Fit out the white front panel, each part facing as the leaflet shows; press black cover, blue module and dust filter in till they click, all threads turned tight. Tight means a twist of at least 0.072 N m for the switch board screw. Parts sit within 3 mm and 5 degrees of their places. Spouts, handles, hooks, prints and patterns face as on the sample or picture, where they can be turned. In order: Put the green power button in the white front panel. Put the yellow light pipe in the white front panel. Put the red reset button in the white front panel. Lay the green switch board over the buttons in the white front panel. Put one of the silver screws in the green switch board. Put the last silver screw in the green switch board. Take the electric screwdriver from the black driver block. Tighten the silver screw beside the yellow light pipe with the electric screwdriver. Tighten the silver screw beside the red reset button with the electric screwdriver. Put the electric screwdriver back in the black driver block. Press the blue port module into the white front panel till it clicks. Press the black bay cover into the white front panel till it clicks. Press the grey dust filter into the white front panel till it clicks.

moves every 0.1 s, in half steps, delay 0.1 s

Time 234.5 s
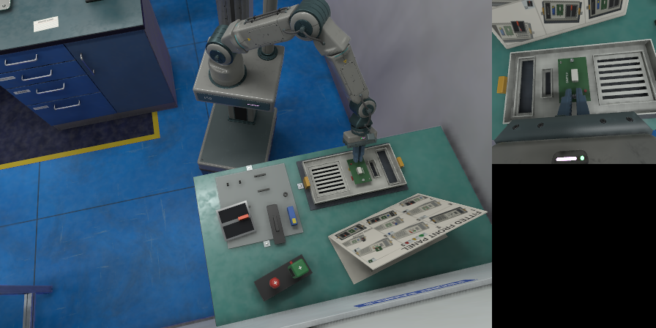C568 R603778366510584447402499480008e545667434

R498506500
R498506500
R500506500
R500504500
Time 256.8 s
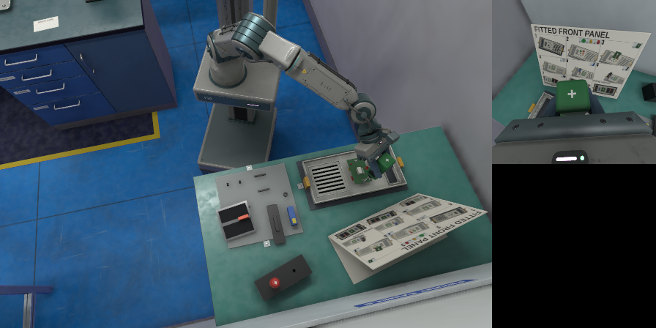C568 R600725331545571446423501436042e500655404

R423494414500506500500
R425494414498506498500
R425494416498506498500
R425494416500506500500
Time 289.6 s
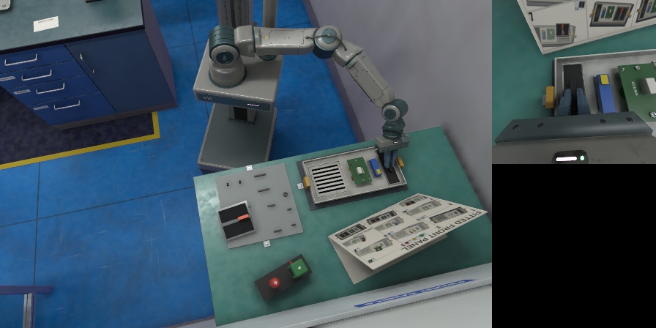C568 R636784362512578439402500480011e571720462

R500520502502500500500
R500526500
R500530500
R500536500
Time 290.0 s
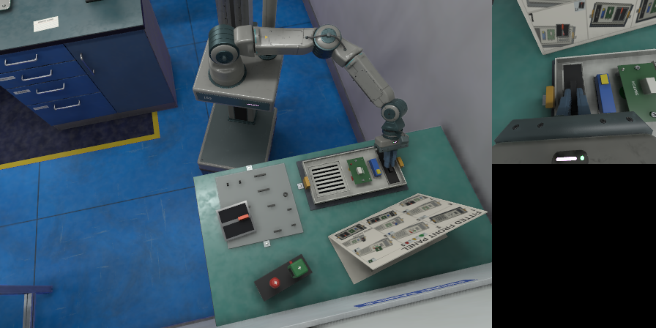C568 R636784362513578438402500480011e571721462

R500540500
hold
hold
hold
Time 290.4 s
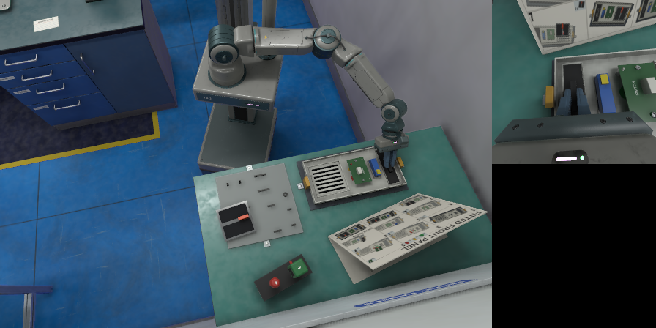C568 R636784362513578438402500480011e571721461

R500532500
R500526500
R500518502
R500510502
R500502500
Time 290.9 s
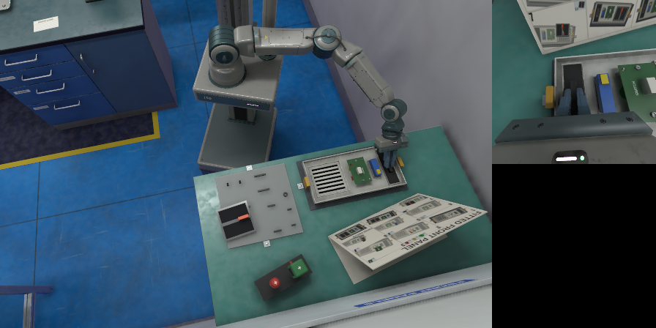C568 R636784362512578439402500480011e571721462

R500496500
hold
R500494502
R498494500
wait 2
R500496500
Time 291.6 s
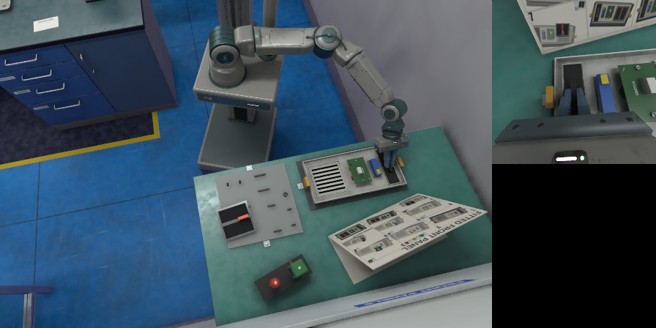C568 R636784362512578439402500480011e571720462

R500498500502500500510
R500500500502500500506
hold
hold
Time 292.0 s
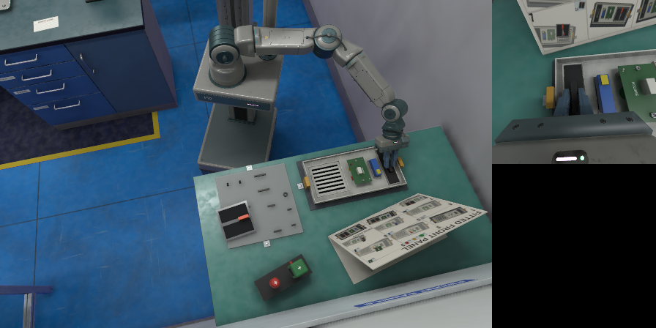C568 R636784362512578439402500480017e571720461

R498498500
R498482500
R496462500500498500500
R488436497500486500500
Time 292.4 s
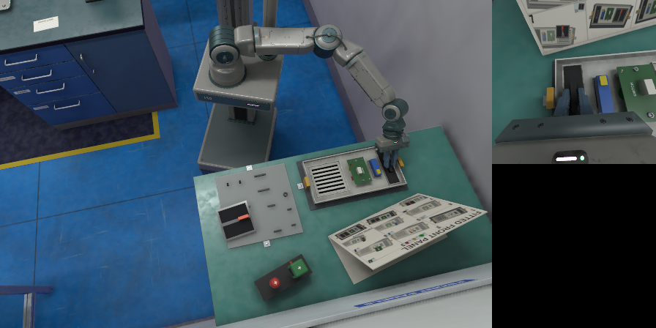C568 R635781362512579439402500480017e571718462

R471420490502474500512
R443430479502466500500
R418458471502466500500
R404482466500468502500
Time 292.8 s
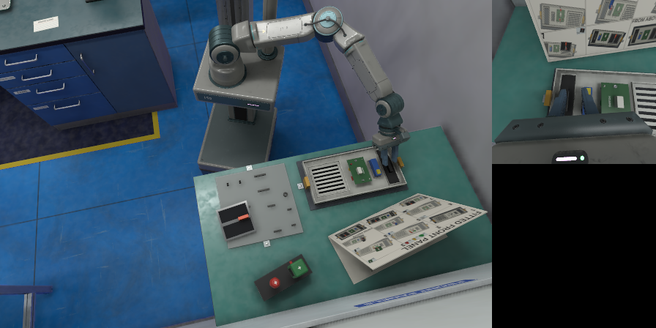C568 R625768358525579445408501460029e566695462

R398492462500468502500
R396496462500468500500
R396494462500470500500
R396494464500470502500
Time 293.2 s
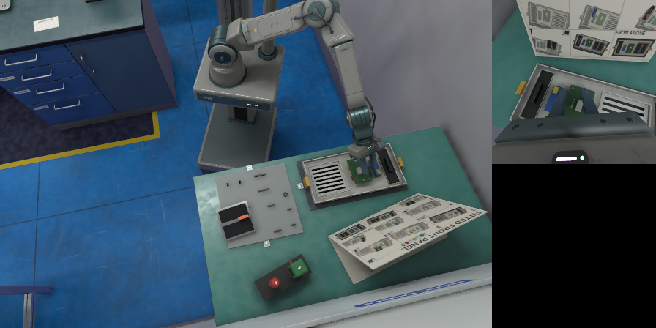C568 R604767351536580451419501441029e551669444

R398494466500468502500
R398494466500466502500
R396496466500466502500
R396498466502468502500
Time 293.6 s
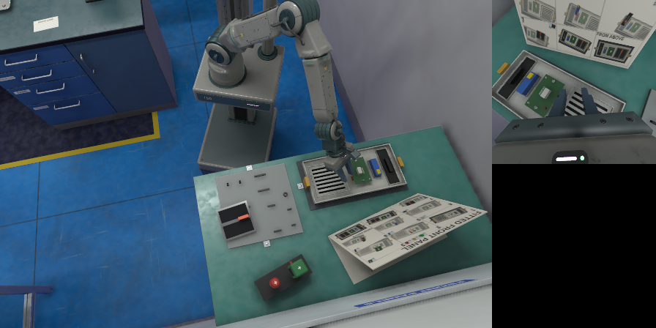C568 R582766344545580461434500425029e531658425

R396500464502468502500
R394500464500468502500
R394500466500468502500
R392502466500470502500
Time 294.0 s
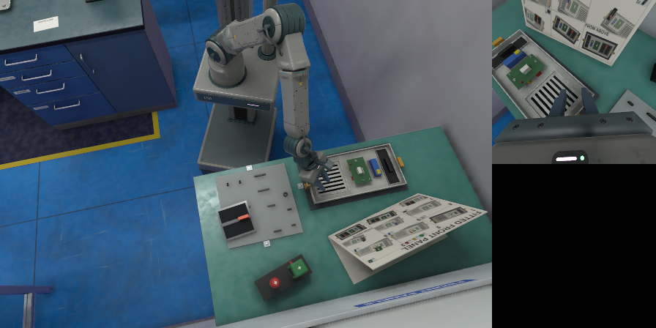C568 R561766337552581473453500412029e521656415

R392504464502468502500
R392504464500468500500
R392504466500468500500
R394504466500468502500
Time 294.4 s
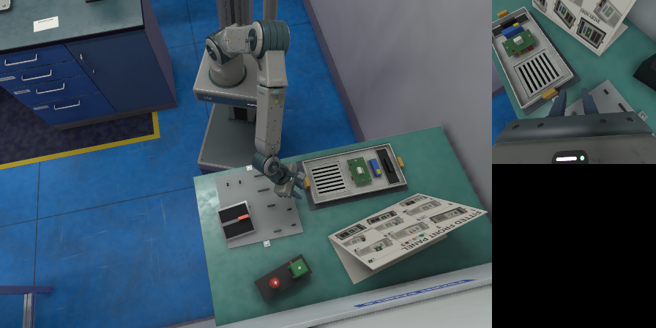C568 R539766330557581485474501403029e511660404

R394504466500468502500
R394504466500468502500
R392504468500468500500e453544445
R392504468500468500500
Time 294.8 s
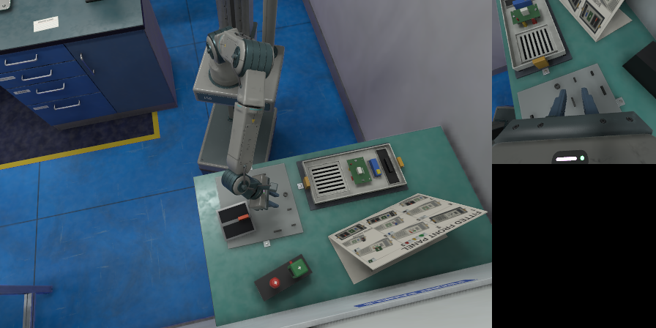C568 R517767322558582499497501400029e500667392

R396506468500468502500
R398510468500466502500
R404518472500466502500
R429536478500472500500
